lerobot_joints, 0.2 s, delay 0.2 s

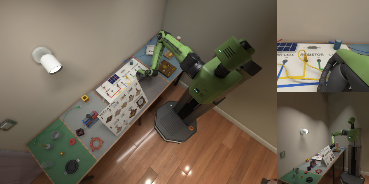R joints -57 71 120 -72 170, 239 -495 61, 42 -5 -90, -20 -98 -4, 0, tips 19 39 107, 20 50 108, 7 45 62, -10 43 55. Torso joints 721. Base. Camera 664 82 1238, -26 -35 -90, -81 59 1
{"j1.pos": -57.4, "j2.pos": 70.9, "j3.pos": 120.3, "j4.pos": -72.3, "j5.pos": 169.8, "grip.pos": 0, "thumb_x.pos": 19.3, "thumb_y.pos": 39.0, "thumb_z.pos": 107.1, "index_x.pos": 19.6, "index_y.pos": 50.4, "index_z.pos": 108.3, "middle_x.pos": 6.8, "middle_y.pos": 44.9, "middle_z.pos": 62.4, "ring_x.pos": -10.0, "ring_y.pos": 42.9, "ring_z.pos": 55.3, "t1.pos": 721.3, "forward.pos": 0.0, "left.pos": 0.0, "turn_left.pos": 0.0}

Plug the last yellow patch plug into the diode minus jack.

{"j1.pos": -59.5, "j2.pos": 68.2, "j3.pos": 121.6, "j4.pos": -84.8, "j5.pos": 169.7, "grip.pos": 0, "thumb_x.pos": 19.1, "thumb_y.pos": 50.1, "thumb_z.pos": 100.7, "index_x.pos": 21.3, "index_y.pos": 40.2, "index_z.pos": 101.0, "middle_x.pos": 6.8, "middle_y.pos": 44.9, "middle_z.pos": 62.4, "ring_x.pos": -9.9, "ring_y.pos": 42.7, "ring_z.pos": 55.7, "t1.pos": 721.3, "forward.pos": -0.1, "left.pos": 0.0, "turn_left.pos": 0.0}
